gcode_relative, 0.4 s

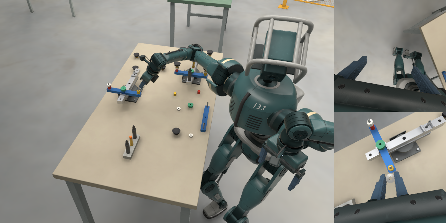R 325 -542 174, 26 -43 -86, -86 -52 0, 21. L 289 300 344, 0 0 -100, 0 -100 0, 110. Base. Camera 858 547 1065, -40 -63 -67, -85 53 1

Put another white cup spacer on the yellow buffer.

T1 G91 G1 X-0.8 Y-3.1 Z1.5 A-0.1 B-0.2 C0.4 S0.0
